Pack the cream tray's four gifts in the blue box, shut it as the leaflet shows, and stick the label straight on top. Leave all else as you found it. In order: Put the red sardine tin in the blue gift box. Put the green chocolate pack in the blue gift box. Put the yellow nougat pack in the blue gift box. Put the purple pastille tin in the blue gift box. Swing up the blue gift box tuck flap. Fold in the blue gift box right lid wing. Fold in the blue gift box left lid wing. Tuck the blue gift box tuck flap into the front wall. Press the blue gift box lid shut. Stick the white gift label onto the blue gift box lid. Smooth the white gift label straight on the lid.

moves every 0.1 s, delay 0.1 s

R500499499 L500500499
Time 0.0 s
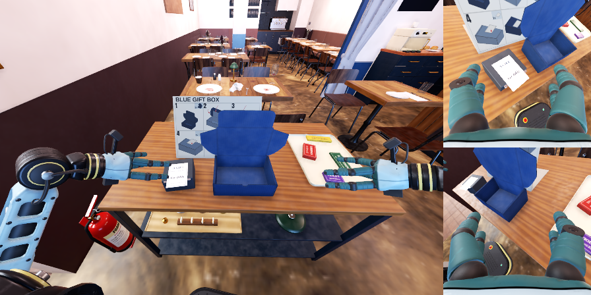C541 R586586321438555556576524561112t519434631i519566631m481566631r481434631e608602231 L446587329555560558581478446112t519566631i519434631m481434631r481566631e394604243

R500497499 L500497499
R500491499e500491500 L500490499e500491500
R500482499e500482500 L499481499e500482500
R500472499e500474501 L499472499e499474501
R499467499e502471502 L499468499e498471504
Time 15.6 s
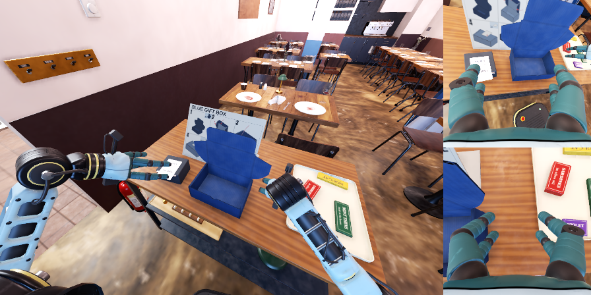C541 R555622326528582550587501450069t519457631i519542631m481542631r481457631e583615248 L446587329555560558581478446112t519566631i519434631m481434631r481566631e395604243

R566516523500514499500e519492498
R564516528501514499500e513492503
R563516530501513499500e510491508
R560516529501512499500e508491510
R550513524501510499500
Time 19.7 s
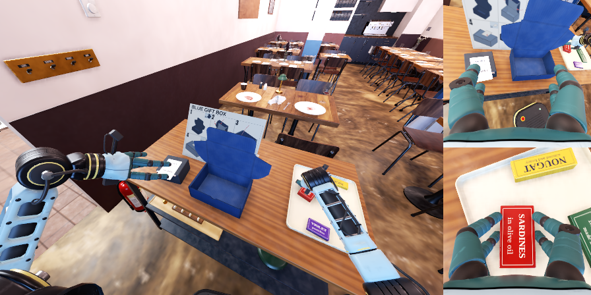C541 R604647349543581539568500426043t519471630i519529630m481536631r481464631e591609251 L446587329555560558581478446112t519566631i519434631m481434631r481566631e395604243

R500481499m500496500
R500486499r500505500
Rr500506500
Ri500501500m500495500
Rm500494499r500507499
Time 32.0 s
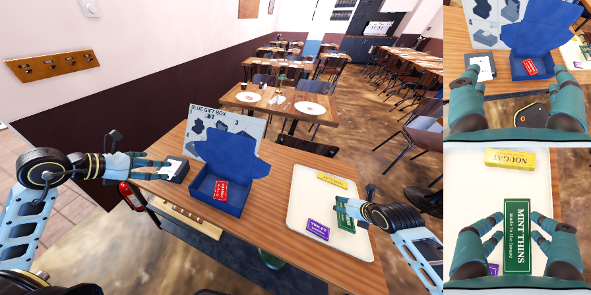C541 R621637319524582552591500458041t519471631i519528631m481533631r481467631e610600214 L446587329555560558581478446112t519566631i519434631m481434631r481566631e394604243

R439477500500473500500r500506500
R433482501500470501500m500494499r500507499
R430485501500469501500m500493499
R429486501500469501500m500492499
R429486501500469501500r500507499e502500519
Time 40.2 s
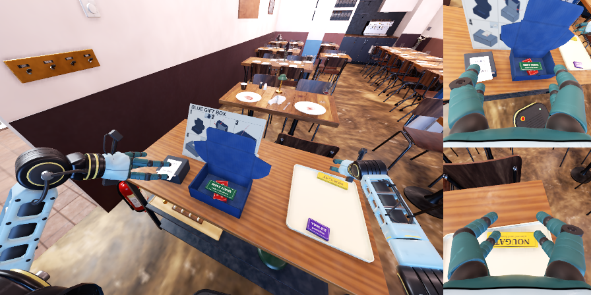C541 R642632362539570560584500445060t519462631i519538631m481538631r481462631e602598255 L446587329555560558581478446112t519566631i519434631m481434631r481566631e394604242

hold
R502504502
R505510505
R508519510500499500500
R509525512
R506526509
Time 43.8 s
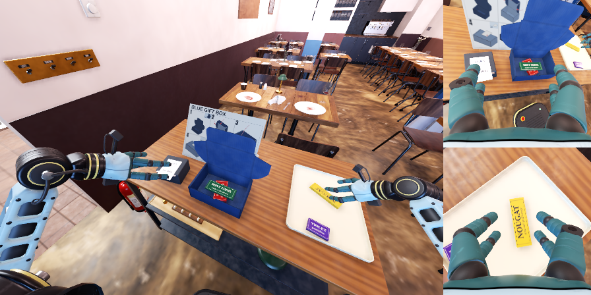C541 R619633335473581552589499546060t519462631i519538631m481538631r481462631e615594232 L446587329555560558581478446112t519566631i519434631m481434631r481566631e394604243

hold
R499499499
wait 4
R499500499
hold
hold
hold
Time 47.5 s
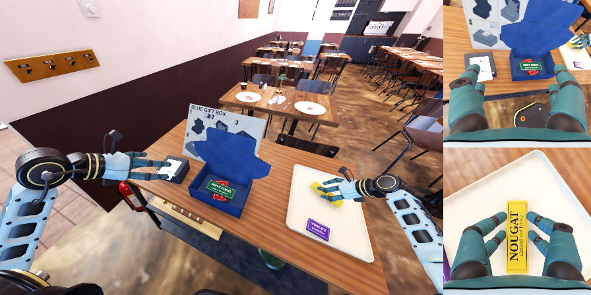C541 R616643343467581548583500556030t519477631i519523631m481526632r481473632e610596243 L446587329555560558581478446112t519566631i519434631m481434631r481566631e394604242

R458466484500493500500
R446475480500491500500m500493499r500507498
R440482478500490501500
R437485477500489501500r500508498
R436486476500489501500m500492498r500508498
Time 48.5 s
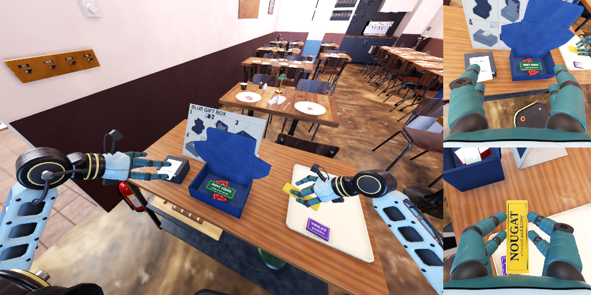C541 R571624327457581540567499575031t519476631i519523631m481526632r481474632e612598233 L446587329555560558581478446112t519566631i519434631m481434631r481566631e394604243

R433492497499490501500
R433494506500491501500m500489497r500511497
R433497512500492501500
R435499518500493501500m500488497r500512497
R436500523500493501500
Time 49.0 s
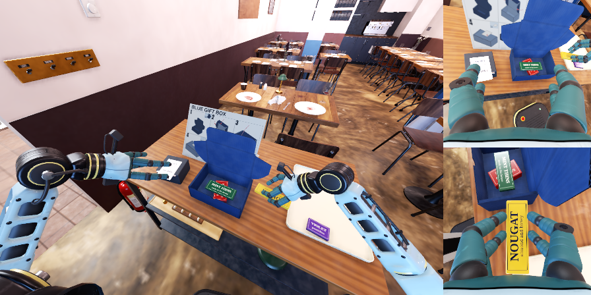C541 R543621327452581533556500583031t519476631i519523631m481526631r481474631e603603245 L446587329555560558581478446112t519566631i519434631m481434631r481566631e394604243

R437501525500494500500m500487496r500513496
R437502526501494500500
R438502526501494500500
R439505526501494501500m500486496r500514496
R446513524501495501500
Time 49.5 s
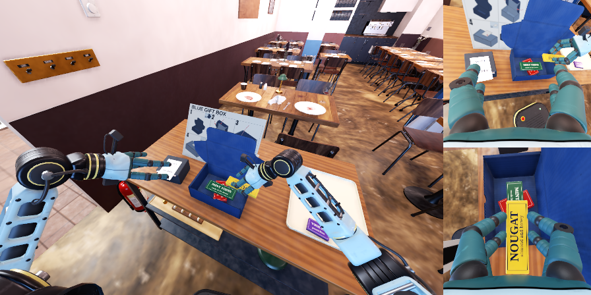C541 R515622338449581527548500588031t519476631i519523631m481526631r481474631e585604264 L446587329555560558581478446112t519566631i519434631m481434631r481566631e395604242

R455524520
R470535514501498500500m500485496r500515496
R483540508
R493536504r500516496
R499527502m500484496
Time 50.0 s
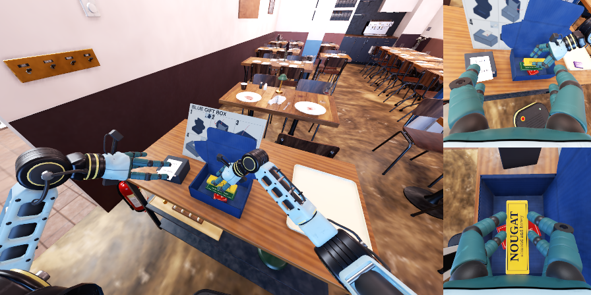C541 R497633346447581524543501590031t519476631i519523631m481525631r481474631e570603271 L446587328555560558581478446112t519566631i519434631m481434631r481566631e395604242

R501515500
R501507499r500517496
Rm500483495r500517495
hold
R501499499m500482495r500517495
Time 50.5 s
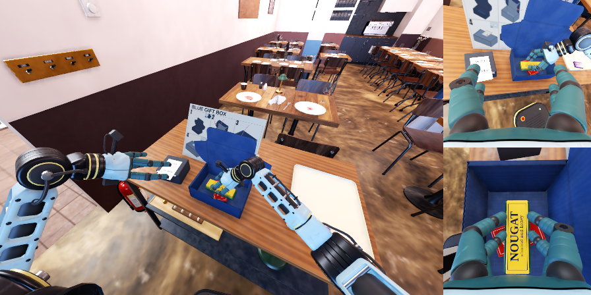C541 R497640347447581525543500590031t519476631i519523631m481526631r481475631e568604270 L446587328555560558581478446112t519566631i519434631m481434631r481566631e395604242

Rr500518495
hold
Rm500481495
R502498499m500481494r500519494
hold
Rm500480494
Rr500520494
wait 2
R501500499t500488500i500512500m500491496r500508496
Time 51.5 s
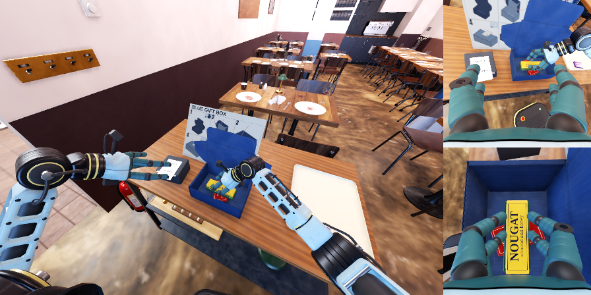C541 R497640347447581525543500590031t519476631i519523631m481525631r481475631e569604270 L446587328555560558581478446112t519566631i519434631m481434631r481566631e395604242

Rt500487500i500513500m500495497r500505497
Rm500497497r500503497
Rm500498498r500502498
Rm500500499r500500499
Rm500502500r500498500
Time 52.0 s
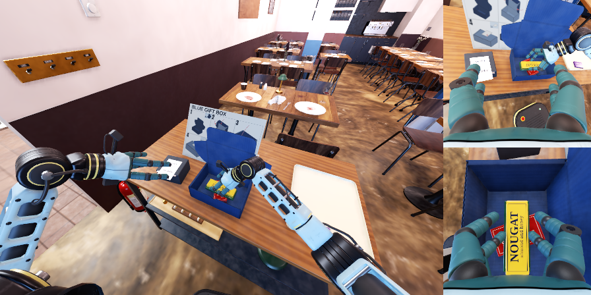C541 R497640347447581525543500590056t519464631i519536631m481527630r481473629e569604269 L446587328555560558581478446112t519566631i519434631m481434631r481566631e395604242

Rm500503500r500497500
Rm500505501r500495501
Rm500507501r500493501
R501497498t500496500i500504500m500511501r500489501
R504491497t500485500i500516500m500520501r500480501
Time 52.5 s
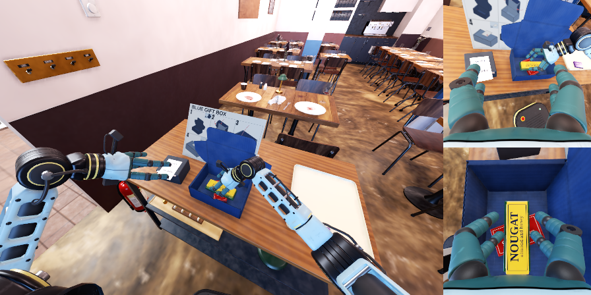C541 R497640347447581525543500590057t519464631i519536631m481533630r481467630e569604270 L446587329555560558581478446112t519566631i519434631m481434631r481566631e395604242

R508481494i500515500
R517467490500502500500e519497499
R526457485500505500500e527496496
R538457479500511500500
R547465475499518500500
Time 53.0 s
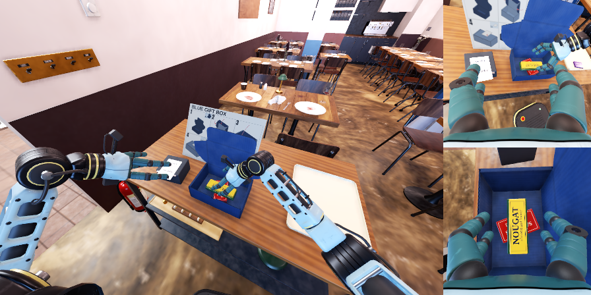C541 R503628343448581527546500589086t519449631i519551631m481551631r481449631e574604269 L446587328555560558581478446112t519566631i519434631m481434631r481566631e395604242

R555478471498525499500
R559487470498529499500
R560494470498532499500
R561498470498533499500
R561502470498534499500
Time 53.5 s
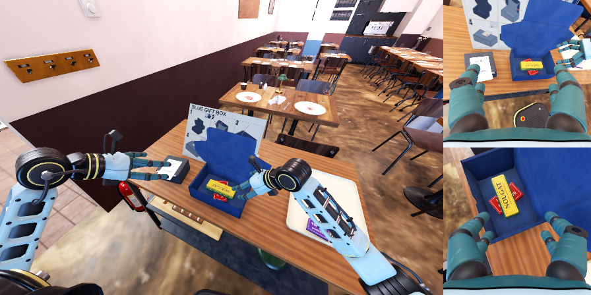C541 R527620332463582544577501564086t519449631i519551631m481551631r481449631e590607255 L446587329555560558581478446112t519566631i519434631m481434631r481566631e395604242

R561504470498534498500
R560507470498535499500
R560509470497535499500
R560512470497536499500e518495457
R560514470497537499500e516493458
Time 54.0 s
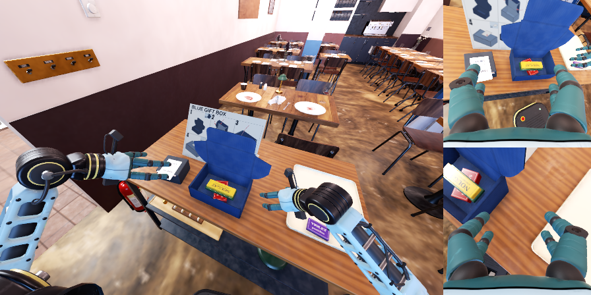C541 R553623320488583554598502519087t519449631i519551631m481551631r481449631e601608236 L446587329555560558581478446112t519566631i519434631m481434631r481566631e395604243

R559515470498537499500
R559515470498537499500
R558515470498536499500
R556514471497535499500
R547511476498529499500e501496477
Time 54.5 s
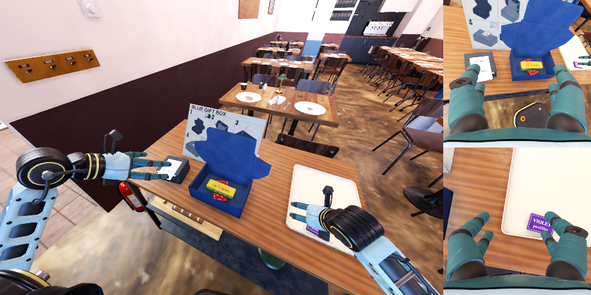C541 R579629307516585550594502467087t519449631i519551631m481551631r481449631e606605218 L446587329555560558581478446112t519566631i519434631m481434631r481566631e394604243

R535508482498522499500e500497486
R521505490499513499500
R510503495499507499500
R503501498
hold
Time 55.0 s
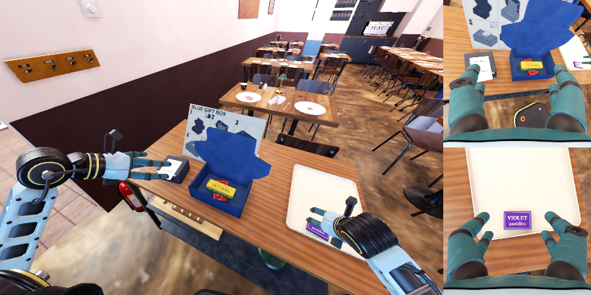C541 R590632302528586543583501444087t519449631i519551631m481551631r481449631e606604211 L446587329555560558581478446112t519566631i519434631m481434631r481566631e394604243

hold
hold
hold
R499500499
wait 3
R501506502
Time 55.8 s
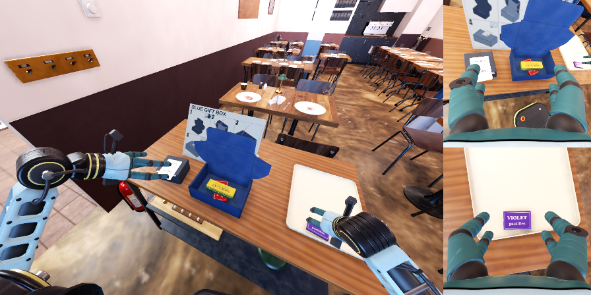C541 R590632302529586542583500444087t519449631i519551631m481551631r481449631e605604211 L446587329555560558581478446112t519566631i519434631m481434631r481566631e394604243

R504512505
R507522510500499500500
R509529513
R509532513
R508530510501499500500e498502501
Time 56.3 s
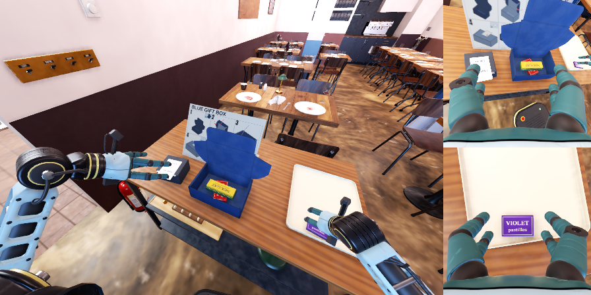C541 R592640305529586542583500444087t519449631i519551631m481551631r481449631e604605212 L446587329555560558581478446112t519566631i519434631m481434631r481566631e394604243

R505522507
R503515503
R501507501
hold
hold
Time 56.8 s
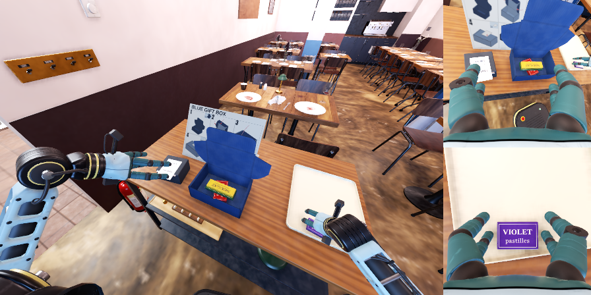C541 R594648308528586543583500445087t519449631i519551631m481551631r481449631e603606212 L446587329555560558581478446112t519566631i519434631m481434631r481566631e394604243

hold
R500499499t500510500i500490500m500490500r500510500
Rt500503501i500495501m500495501r500506501
Rt500507500i500488500m500488500r500512500
Rt500511499i500482499m500481499r500518499
R500499500t500512499i500483499r500517499
Rt500510499i500486498m500481498r500518498
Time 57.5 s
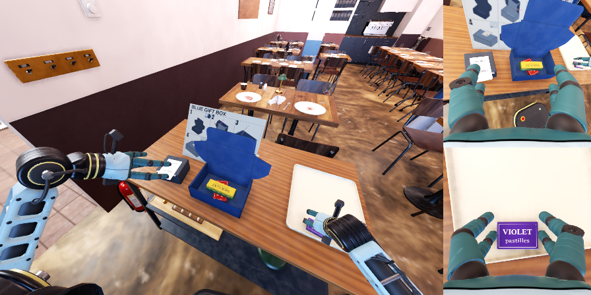C541 R594648308528586543583500445059t519461631i519536631m481544631r481457631e603606212 L446587329555560558581478446112t519566631i519434631m481434631r481566631e394604243

Rt500496500i500508500m500497500r500502500
R500499499
R500492499r500503499
R499484499m500495499r500505499
R495469501500499500500
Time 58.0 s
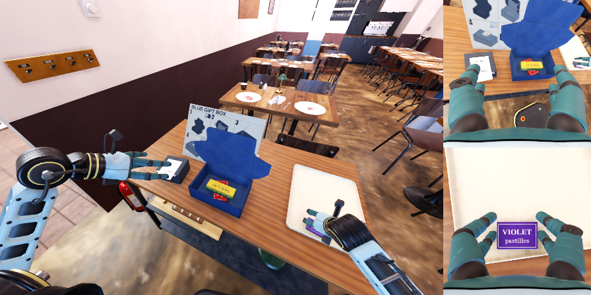C541 R594647308528586543583500445063t519460631i519539631m481544631r481456631e603606212 L446587329555560558581478446112t519566631i519434631m481434631r481566631e394604243

R488458503500498500500m500494500r500506500e504499517
R472457509500495500500e500504529
R456464515500492500500m500493500r500507500e492509539
R443473519500490500500e482514547
R437478521500489500500m500492500r500508500e475515550
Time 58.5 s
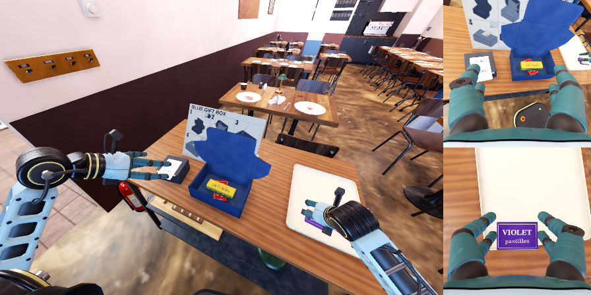C541 R586632311526586545586500449065t519459631i519541631m481544631r481456631e603607221 L446587329555560558581478446112t519566631i519434631m481434631r481566631e394604243

R435480522500488500500m500492500r500508501e471513551
R434482522500488500500m500491500r500509501e468510551
R434484523500488501500e465506549
R434486524500488501500m500490500r500510500e462503547
R434488525500489501500e460499544
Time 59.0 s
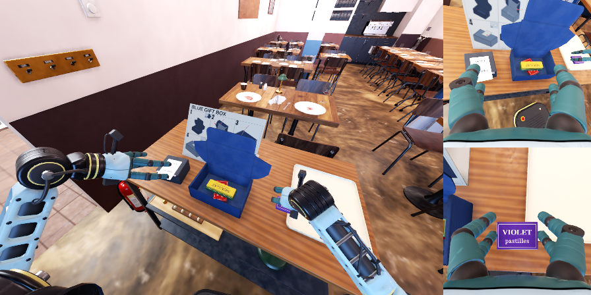C541 R559624321519586548593499464065t519459631i519541631m481543631r481456631e591613242 L446587329555560558581478446112t519566631i519434631m481434631r481566631e394604243

R435491526501490501500m500489500r500511500e459496541
R435495527501490501500e458494538
R435498529501491501500m500489500e457491534
R436500530501491501500m500488500r500512499e456488532
R437502531501492501500e456485528
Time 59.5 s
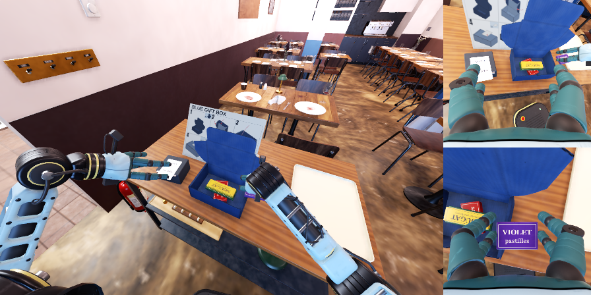C541 R530621333512586550598499478065t519459631i519541631m481543631r481457631e573611260 L446587329555560558581478446112t519566631i519434631m481434631r481566631e395604243

R439508530501492501500r500513499e457485524
R442514528501493501500m500487500e460484519
R454526523501494502500m500486500r500513499
R468535517501496502500
R484536510m500485499r500514499
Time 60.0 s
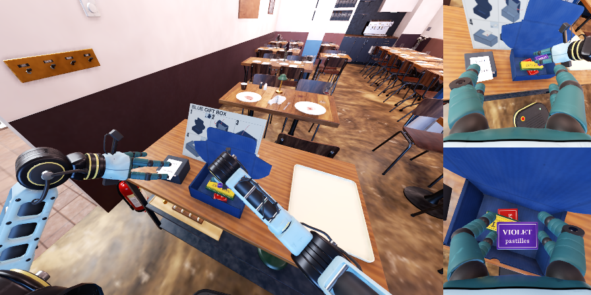C541 R504625346507586551599498488065t519459631i519541631m481543631r481457631e555604271 L446587329555560558581478446112t519566631i519434631m481434631r481566631e395604242

R493529504
R499518501
R501509499m500484499r500515499
hold
Rr500516499
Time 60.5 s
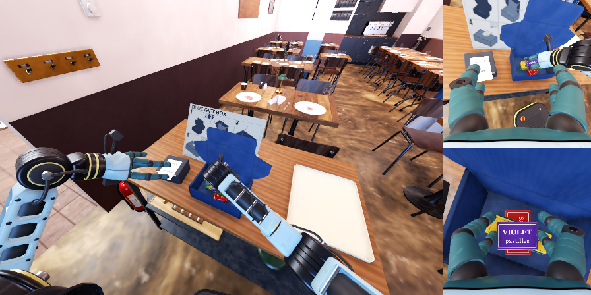C541 R500636349505586551600500490065t519459631i519541631m481543631r481457631e552605269 L446587329555560558581478446112t519566631i519434631m481434631r481566631e395604242

R501500499m500483499
Rt500495500i500506500m500488500r500511500
R501500499t500487500i500513500m500497502r500502502
R501500499m500499502r500500502
Rt500492500m500501502r500498502
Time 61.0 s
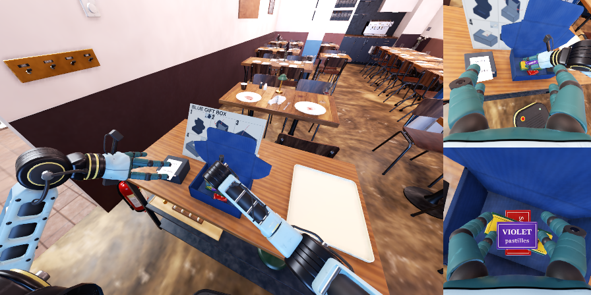C541 R500637349505586552600500490081t519451631i519548631m481544632r481456632e552605269 L446587329555560558581478446112t519566631i519434631m481434631r481566631e395604242

R501499499i500504500m500503501r500497501
Rm500504500r500496500
Rm500506499r500494499
Rm500507498r500493498
Rm500506498
hold
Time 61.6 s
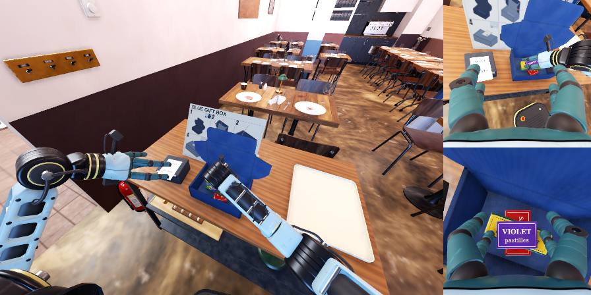C541 R500637349505586551600500490092t519446631i519554631m481550632r481449632e552605269 L446587329555560558581478446112t519566631i519434631m481434631r481566631e395604242

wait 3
R501499499
hold
hold
R501498499 L501498499
R501493499e501493502 L501493499e500494500
R501485499e501485501 L501485499e500486500
R501477499e500477501 L501477499e500478500
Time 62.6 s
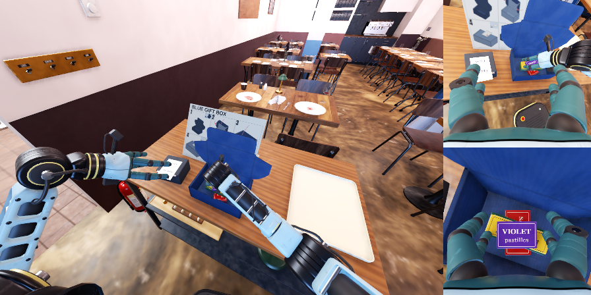C541 R500636349505586551600500490092t519446631i519554631m481554631r481446631e552605269 L446587329555560558581478446112t519566631i519434631m481434631r481566631e395604243

R501470498e499473501 L501470498e498473503
R501467498e499472502 L501467498e497471504
R501469499e499472502 L501469499e498472503
R501473499e499473501 L501472499e500473501
R501473499e499473501 L501473499e500474500
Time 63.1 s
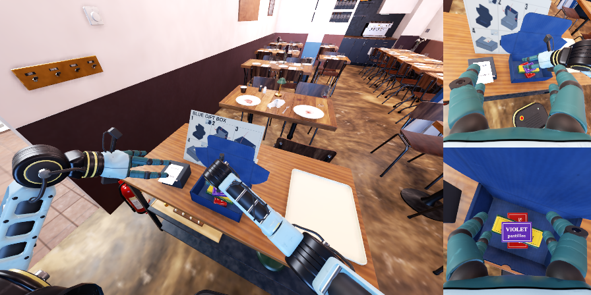C541 R500635349505586552600500490092t519446631i519554631m481554631r481446631e553605270 L446586329555560558581478446112t519566631i519434631m481434631r481566631e394603244

R500474499e499473500 L501474498e500474500
R501474499e499473501 L501474498e500474500
R501474499e499473501 L501474499e500474500
R501473499e499473500 L501473499e500474500
R501475499e499473500 L501475499e501475498
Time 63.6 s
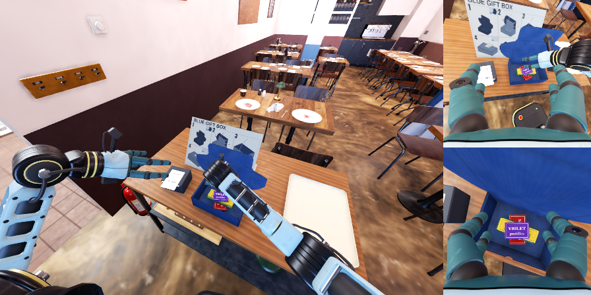C541 R500635349505586551600500490092t519446631i519554631m481554631r481446631e553605270 L446586328555560558581478446112t519566631i519434631m481434631r481566631e394603244

R500482498e499477499 L501481498e503479495
R501490498
hold
R501499499
hold
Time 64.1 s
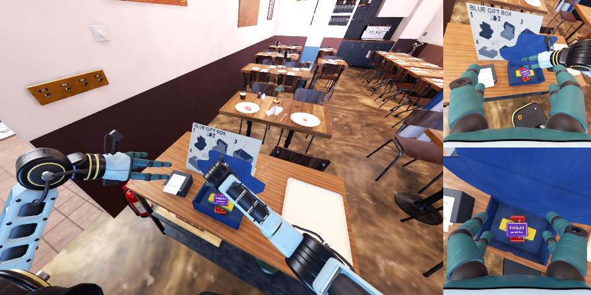C541 R500637349505586552600500490092t519446631i519554631m481554631r481446631e553605269 L446587328555560558581478446112t519566631i519434631m481434631r481566631e395604242

hold
hold
B500501500
L501499499 B500506497
B500516493
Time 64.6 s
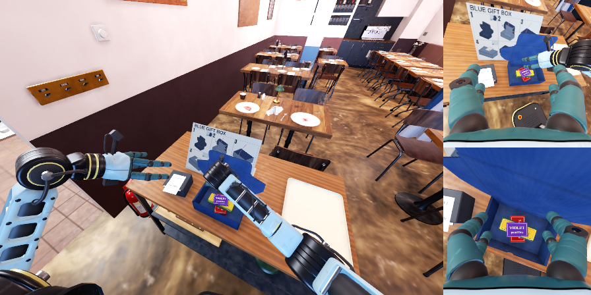C541 R500637349505586552600500490092t519446631i519554631m481554631r481446631e553605269 L446587328555560558581478446112t519566631i519434631m481434631r481566631e395604242

B500527488
B500537484
B500545481
B500552479
B500556477
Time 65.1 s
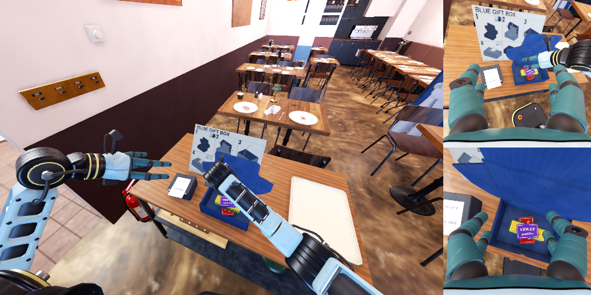C541 R500637349505586552600500490092t519446631i519554631m481554631r481446631e554605269 L446587329555560558581478446112t519566631i519434631m481434631r481566631e397604241

B500558475
B500557475
B500554477
B500549480
B500542482
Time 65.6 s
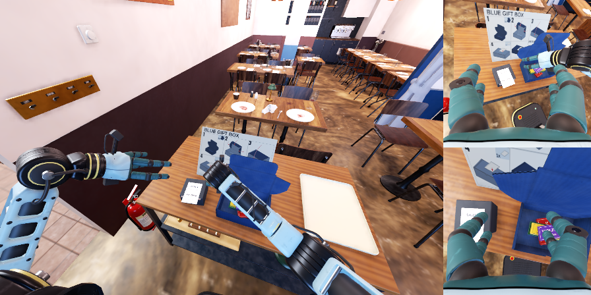C541 R500637349505586552600500490092t519446631i519554631m481554631r481446631e556605269 L446587329555560558581477446112t519566631i519434631m481434631r481566631e398604241

B500533486
B500523490
B500512495
hold
hold
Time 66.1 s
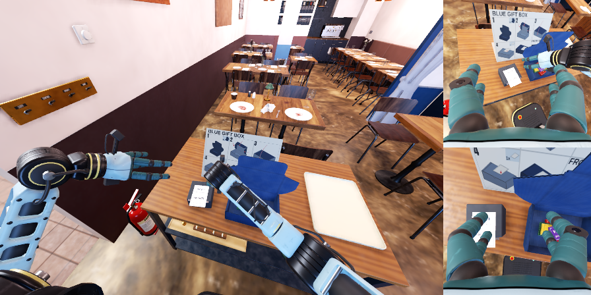C541 R501637348505586551600500490092t519446631i519554631m481554631r481446631e555605269 L447587328555560558581477446112t519566631i519434631m481434631r481566631e396604242

hold
hold
hold
hold
hold
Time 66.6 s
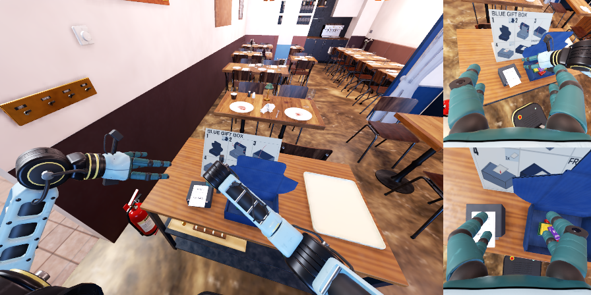C541 R500637349505586551600500490092t519446631i519554631m481554631r481446631e553605269 L446587329555560558581477446112t519566631i519434631m481434631r481566631e395604242

hold
hold
Rt500498500i500502500m500503500r500498500
Rt500494500i500506500m500507500r500494500
Rt500490500i500510500m500510500r500490500
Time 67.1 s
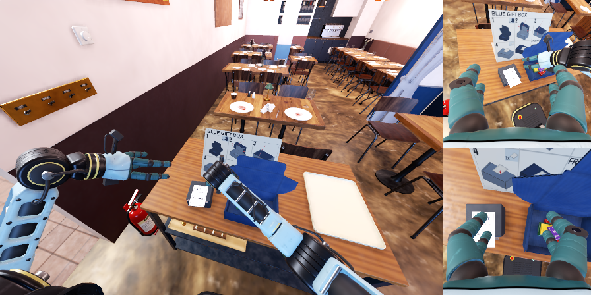C541 R500637349505586551600500490094t519445631i519555631m481555631r481445631e553605269 L446587329555560558581478446112t519566631i519434631m481434631r481566631e395604243

Rt500490500i500510500m500510500r500490500
Rt500494500
hold
hold
hold
R507496493501497500500t500507500i500493500m500493500r500507500 Lt500493500i500507500m500507500r500493500
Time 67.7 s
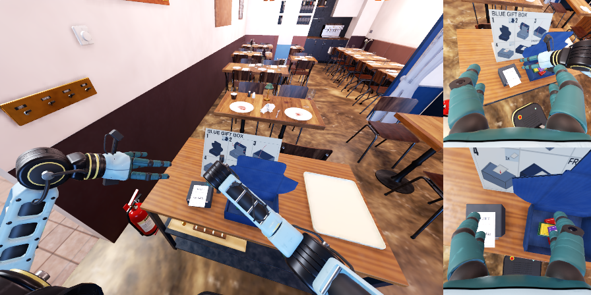C541 R500637349505586551600500490112t519434631i519566631m481566631r481434631e553605269 L446587329555560558581478446112t519566631i519434631m481434631r481566631e395604243

R515492487501492501500t500512500i500488500m500488500r500512500 Lt500488500i500512500m500512500r500488500
R529486477502486502500t500511500m500488500r500511500 Lt500488500i500512500m500512500r500488500
R540481469503480502500t500511499i500490499m500489499r500511499 Lt500489500i500511500m500511500r500489500
R548478462504476502500t500511500i500490500m500489500r500511500e567512471 Lt500489500i500511500m500511500r500489500
R551476460504474502500t500511500i500489500m500489500r500511500e571504467 Lt500489500i500511500m500511500r500489500
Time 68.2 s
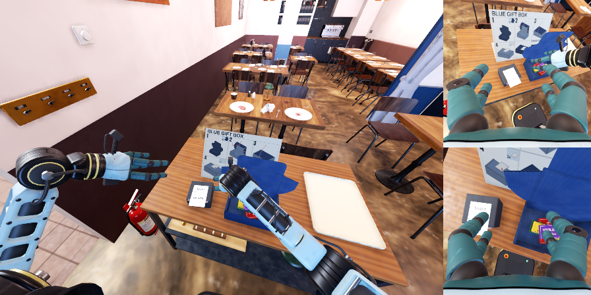C541 R510632341494584554600502508087t519449631i519553631m481552631r481448631e565610264 L446587328555560558581478446086t519551631i519448631m481448631r481552631e395604242

R552475460504474503500t500512500i500489500m500488500r500512500e571496465 Lt500489500i500511500m500511500r500489500
R552475463503473503500t500512500i500489500m500489500r500511500 Lt500489500i500511500m500511500r500489500
R554474469504471503500t500512500i500489500m500489500r500511500 Lt500489500i500511500m500511500r500489500
R557473478504468502500t500512500i500489500m500488500r500512500 Lt500488500i500511500m500511500r500489500
R559471492505466503500t500511500i500488500m500488500r500512500 Lt500488500i500512500m500512500r500488500
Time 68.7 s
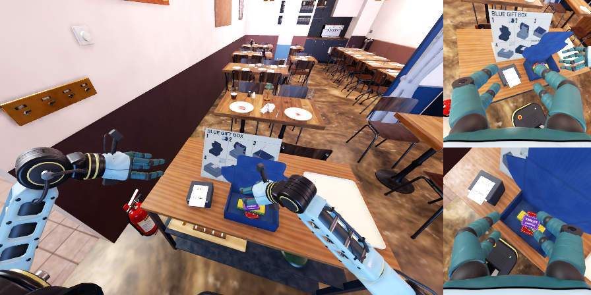C541 R531621326469580552588504547053t519468631i519537631m481536631r481464631e595608248 L446587329556560558581477446053t519533631i519464631m481464631r481536631e395604243

R560471505505466503500t500505500i500488500m500489500r500511500 Lt500492500i500512500m500512500r500488500
R559471518505466504500t500504500i500494500m500494500r500506500 Lt500494500i500506500m500506500r500494500
R557471528505467504500i500495500m500496500r500504500 Li500506500m500506500r500494500
R555471535505468504500t500505499i500495499m500495499r500505499 Lt500496499i500506499m500506499r500494499
R550474538505469504500t500501500i500497500m500499500r500502500 Lt500491497i500513496m500513496r500487496
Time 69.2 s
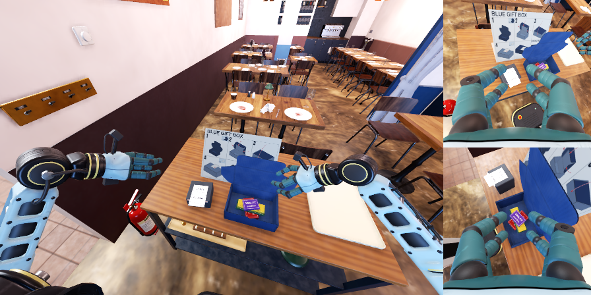C541 R555609330443575535554503584032t519477631i519525632m481524631r481476631e611595243 L446587329555560558581478446029t519522631i519476632m481476632r481524632e394604243

R536482544505475503500i500499500 Lt500499500i500502500m500502500r500498500
R521491547504481502500m500501500r500499500 Lt500502501
R506499542t500499500
R497503531
R496503516501500499500 Lt500501500
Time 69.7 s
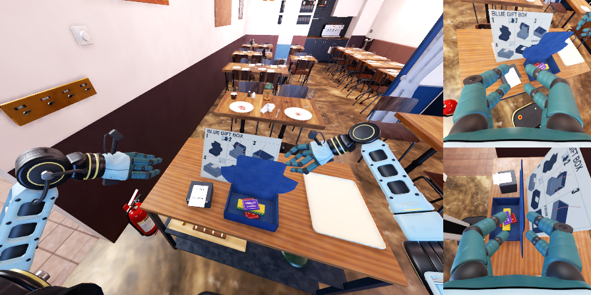C541 R567604348431570518526500597030t519477631i519523631m481523631r481477631e605587263 L446587328555560558581478446024t519520631i519480631m481480631r481520631e394604242

Li500499500m500499500r500501500
R500500500
hold
R500500500500500499500
hold
